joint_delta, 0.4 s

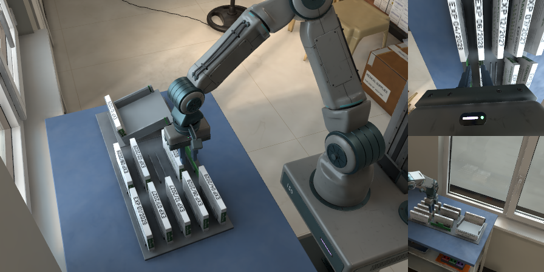R joints -101 -34 -111 118 -40 55 99, 440 -182 126, 0 -2 -100, 100 5 0, 22. Torso joints 524. Base. Camera 648 541 976, -23 -66 -71, -94 34 0

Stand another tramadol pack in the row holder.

R498565549609537436574500 B500500500
